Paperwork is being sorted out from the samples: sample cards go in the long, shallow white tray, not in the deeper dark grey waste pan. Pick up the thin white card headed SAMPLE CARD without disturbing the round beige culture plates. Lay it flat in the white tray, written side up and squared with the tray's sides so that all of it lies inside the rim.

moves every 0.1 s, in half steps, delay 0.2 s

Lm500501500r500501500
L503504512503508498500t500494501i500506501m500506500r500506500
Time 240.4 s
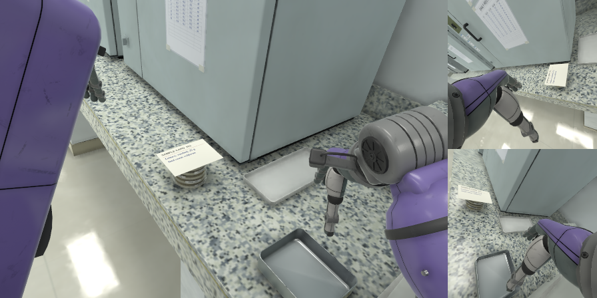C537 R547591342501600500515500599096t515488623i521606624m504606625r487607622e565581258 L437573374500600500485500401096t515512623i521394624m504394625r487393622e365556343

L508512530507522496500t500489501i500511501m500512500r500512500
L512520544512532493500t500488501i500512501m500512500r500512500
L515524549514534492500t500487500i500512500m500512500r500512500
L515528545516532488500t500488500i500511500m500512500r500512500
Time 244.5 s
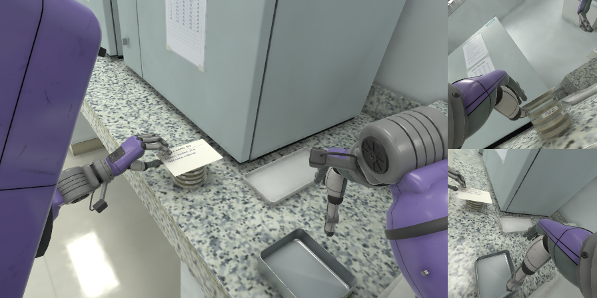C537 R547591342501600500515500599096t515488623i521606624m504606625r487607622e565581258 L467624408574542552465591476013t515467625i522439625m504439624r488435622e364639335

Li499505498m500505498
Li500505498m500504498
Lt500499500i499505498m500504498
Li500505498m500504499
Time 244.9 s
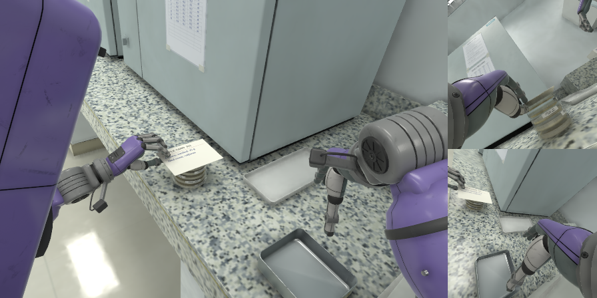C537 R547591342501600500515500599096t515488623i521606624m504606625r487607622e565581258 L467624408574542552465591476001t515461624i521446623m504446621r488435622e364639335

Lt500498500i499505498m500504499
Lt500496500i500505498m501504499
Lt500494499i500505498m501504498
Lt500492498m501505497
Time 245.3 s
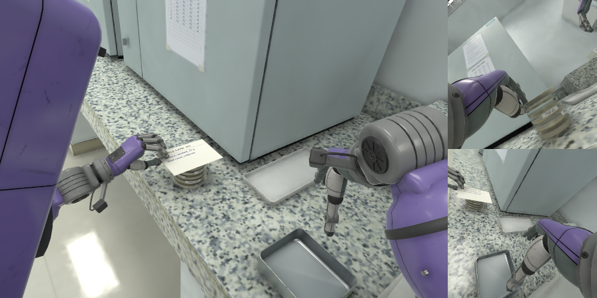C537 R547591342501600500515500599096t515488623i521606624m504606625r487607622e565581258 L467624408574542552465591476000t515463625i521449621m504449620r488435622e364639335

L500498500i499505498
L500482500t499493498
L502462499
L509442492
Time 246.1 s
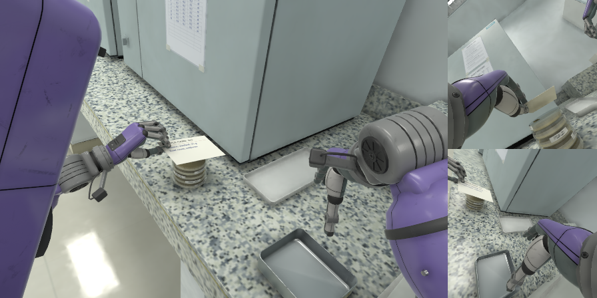C537 R547591342501600500515500599096t515488623i521606624m504606625r487607622e565581258 L471611405575543550464590476000t514464625i521453621m505452619r488435622e364632340

L594482463496516509500t500493498m500503498
L601490475496512509500t501490497i499505497e567462539
L601496486496508509500
L604500499496504509500
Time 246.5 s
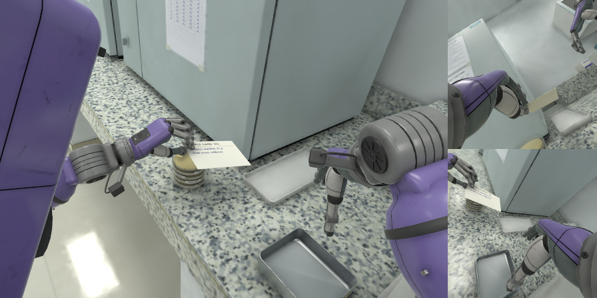C537 R547591342501600500515500599096t515488623i521606624m504606625r487607622e565581258 L487606397577548541457588478000t514465625i521454619m506453618r488435622e371626346

L606504509496500509500t500495499i500503498
L602508523496496509500t501493499i500504498
L598512535496492509500t501493499i500505497m500504497
L595520546496488509500t501492498
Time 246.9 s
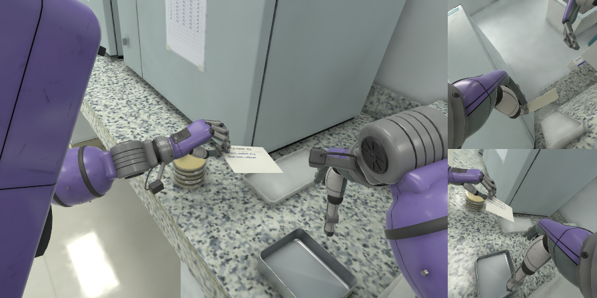C537 R547591342501600500515500599096t515488623i521606624m504606625r487607622e565581258 L509607397575554538451584477000t514465625i520454619m506453618r488435622e389620352

L587526548497486507500t502489497
L574530547497484507500i500505497e599476483
L558532540497484507500e584474480
L542530531499486505500e567484479
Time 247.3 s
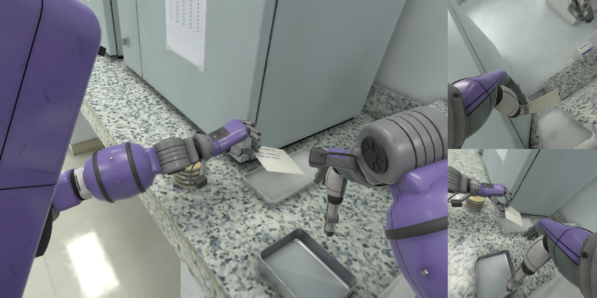C537 R547591342501600500515500599096t515488623i521606624m504606625r487607622e565581258 L527611406569560541448580470000t514465625i520455619m507453618r488435622e411614352

L532530518498488504500e554498477
L517520509e531504486
L505508504500496500500e510504494
hold
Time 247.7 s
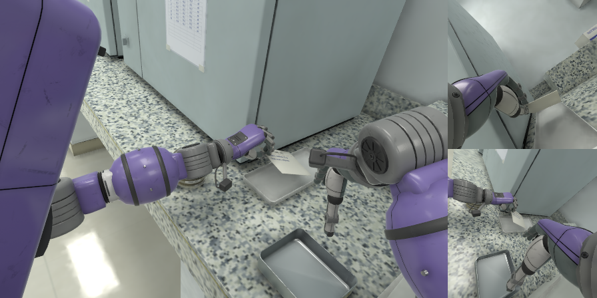C537 R547591342501600500515500599096t515488623i521606624m504606625r487607622e565581258 L536617411563563546448578464000t514465625i522456619m507453618r488435622e425611348

hold
L505518501490488494500e515516486
L510536506482478490500e531528474
L509550504485482490500e529532474
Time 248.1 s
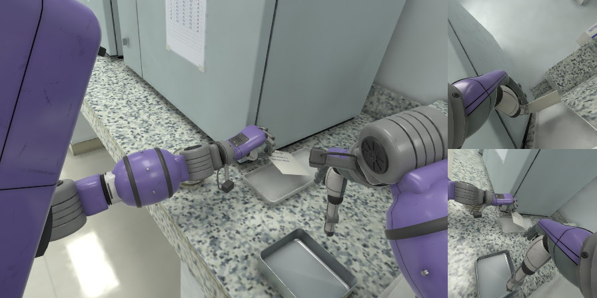C537 R547591342501600500515500599096t515488623i521606624m504606625r487607622e565581258 L536619412562563547450577461000t514465625i522456619m507453618r488435622e428612346

L501552502492490495500e515530482
L493548497e498528489
L490544492e488526495
L490540492e486522499
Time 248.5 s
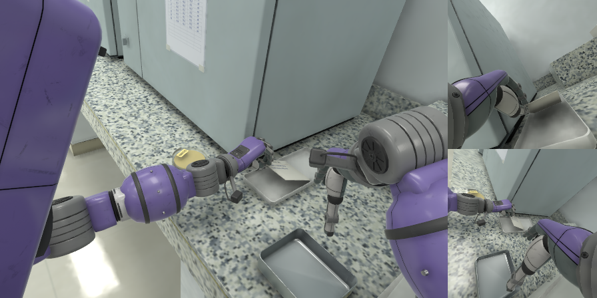C537 R547591342501600500515500599096t515488623i521606624m504606625r487607622e565581258 L536628412560564548458576451000t514465625i522456619m507453618r488435622e431618342

L491534493t501494498i499502499e488516500
L495524496t502491497
L499510498498500501500t502488497
Lt502488497
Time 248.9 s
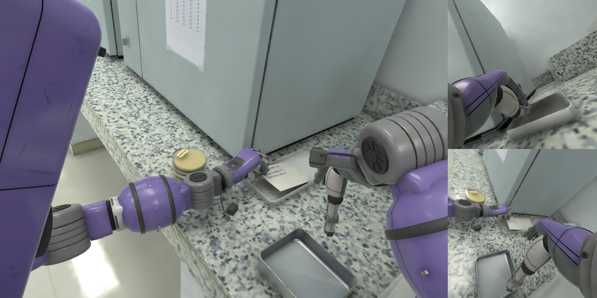C537 R547591342501600500515500599096t515488623i521606624m504606625r487607622e565581258 L535635411560564548458577451000t514467626i521456619m507452618r488435622e429621342

hold
Lt501491498m499503499
L504500500494500506500t500497499i500501499m500501499
L505502501489500513500t500501500i500499500m500499500
L505504504484500521500t500501500r500498500
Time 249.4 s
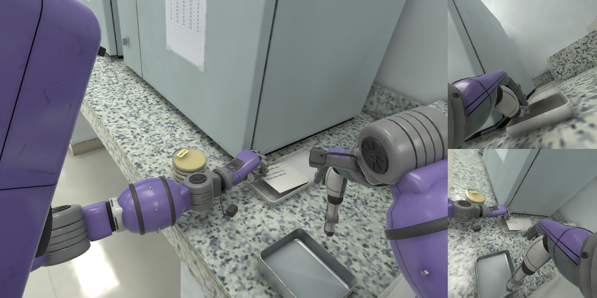C537 R547591342501600500515500599096t515488623i521606624m504606625r487607622e565581258 L535635411560564548458576451000t514467626i521455619m507452618r488435622e429622342

L503506505481500527500t500501500i500498501m501498501r500497500e519414517
L499504503481500527500t500501500i500497501m501497501r500496500
L494500501482500525500t501505499i501489503m501491503r500494500
L491496493484500516500t502508498i501478505m500487505r500492500
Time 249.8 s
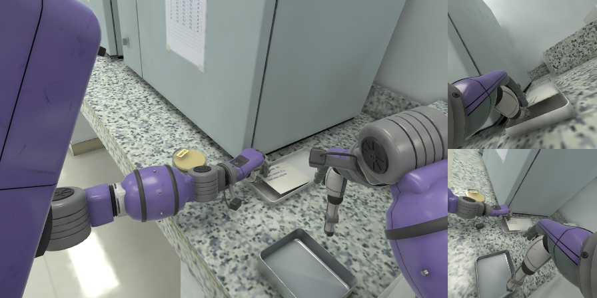C537 R547591342501600500515500599096t515488623i521606624m504606625r487607622e565581258 L536637411552575541449566445003t513471626i521453619m507451618r488433622e431611345

L487488489492500510500i500478505m499487505r500495500
L482484485496500505500t501502499i500489503m497490504r500499500
L479482484i499498501m498494502r500503500
L481474483i499501500m498496501r500504500
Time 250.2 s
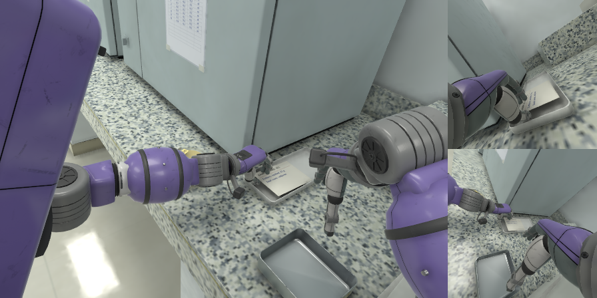C537 R547591342501600500515500599096t515488623i521606624m504606625r487607622e565581258 L533636410542584534442553439026t515477624i522433624m508438623r488425622e432600346

L483460482r500504500
L484440481m499499500r500502500
L483424480
L485422479t500499500
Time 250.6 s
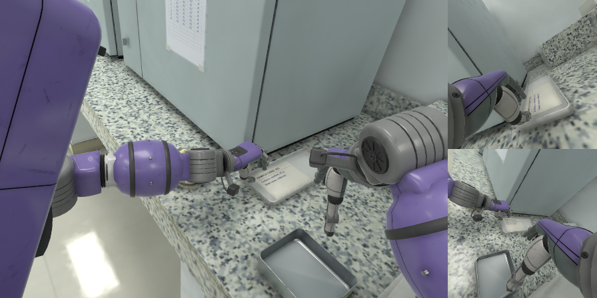C537 R547591342501600500515500599096t515488623i521606624m504606625r487607622e565581258 L529631407541585533441553439030t515476624i521431625m505431625r488429622e424598350

L488434479e481454507
L495458487
hold
hold
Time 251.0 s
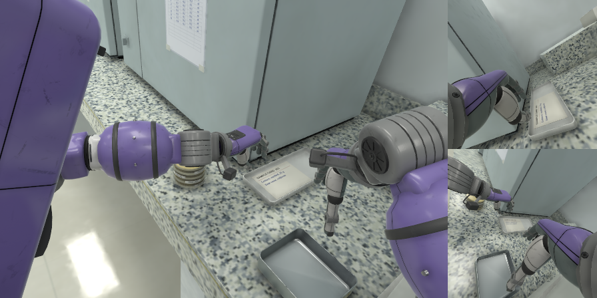C537 R547591342501600500515500599096t515488623i521606624m504606625r487607622e565581258 L526616403541585533441553439030t515476624i521431625m504431625r488430622e419589353

hold
hold
hold
hold
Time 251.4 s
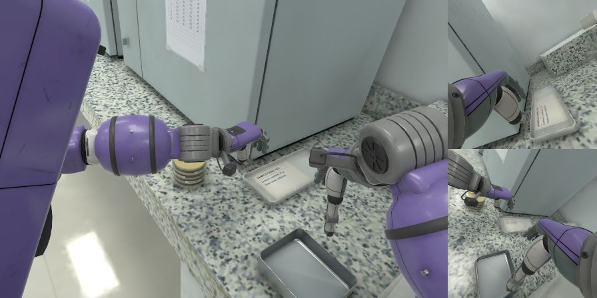C537 R547591342501600500515500599096t515488623i521606624m504606625r487607622e565581258 L526614402541585533441553439029t515475624i521431625m504431625r488430622e419587353

hold
hold
hold
hold
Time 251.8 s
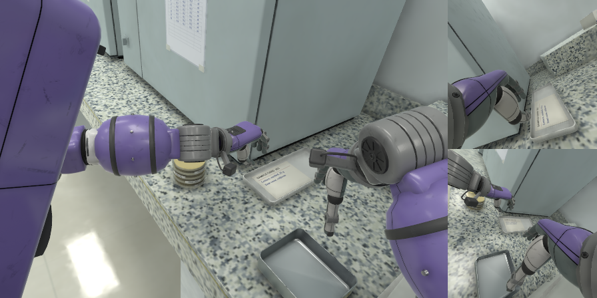C537 R547591342501600500515500599096t515488623i521606624m504606625r487607622e565581258 L526614402541585533441553439029t515475624i521431625m504431625r488430622e419587353

hold
hold
hold
hold
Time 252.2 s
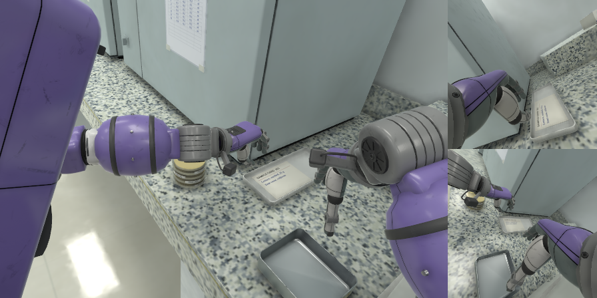C537 R547591342501600500515500599096t515488623i521606624m504606625r487607622e565581258 L526614402541585533441553439029t515475624i521431625m504431625r488430622e419587353

done
